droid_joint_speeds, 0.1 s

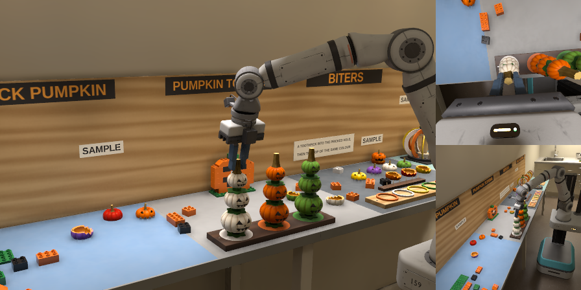R joints 40 21 88 -10 64 55, 472 -394 1015, 0 -21 -98, -100 2 0, 21. Torso joints 384. Base. Camera 1152 578 1334, -52 -82 -22, -84 54 1

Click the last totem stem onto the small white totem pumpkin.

[0.00, 0.01, -0.01, 0.00, 0.00, 0.00, 0.70, 0.000, 0.000, 0.000, 0.00]
